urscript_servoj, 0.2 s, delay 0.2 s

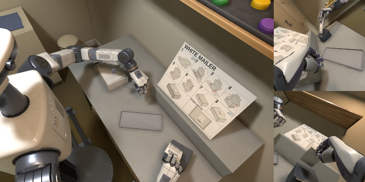R joints -9 35 0 106 134 -30 -96, 529 -235 174, 69 55 -47, 37 29 88, 0, tips 15 43 123, 24 54 125, 5 52 125, -10 43 56, -22 42 51. L joints 37 49 -39 106 84 -63 -33, 516 156 161, 6 -16 -99, -36 92 -17, 3, tips 15 -38 124, 23 -56 125, 6 -56 125, -10 -40 66, -22 -39 59. Torso joints 746. Base. Camera 308 -373 997, 19 53 -82, 94 -33 0
servoj([-0.1544, 0.6035, 0.0087, 1.8477, 2.3420, -0.5297, -1.6808]) # right
rq_move(255) # right
set_thumb([0.015, 0.043, 0.123]) # right
set_index([0.024, 0.054, 0.125]) # right
set_middle([0.005, 0.052, 0.125]) # right
set_ring([-0.010, 0.043, 0.056]) # right
set_little([-0.022, 0.042, 0.051]) # right
servoj([0.6443, 0.8490, -0.6729, 1.8504, 1.4740, -1.1038, -0.5727]) # left
rq_move(247) # left
set_thumb([0.015, -0.038, 0.124]) # left
set_index([0.023, -0.056, 0.125]) # left
set_middle([0.006, -0.056, 0.125]) # left
set_ring([-0.010, -0.040, 0.066]) # left
set_little([-0.022, -0.039, 0.059]) # left
set_torso([0.746])
set_base([0.000, 0.000, 0.0000])

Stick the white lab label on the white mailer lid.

servoj([-0.1565, 0.6043, 0.0067, 1.8541, 2.3391, -0.5235, -1.6798]) # right
set_thumb([0.017, 0.061, 0.115]) # right
set_index([0.022, 0.046, 0.122]) # right
set_middle([0.005, 0.043, 0.119]) # right
set_ring([-0.011, 0.043, 0.056]) # right
set_little([-0.021, 0.042, 0.051]) # right
servoj([0.6402, 0.8536, -0.6695, 1.8522, 1.4784, -1.1012, -0.5765]) # left
set_thumb([0.015, -0.037, 0.124]) # left
set_ring([-0.010, -0.040, 0.067]) # left
set_little([-0.021, -0.039, 0.060]) # left
set_base([-0.023, 0.086, 0.0693])
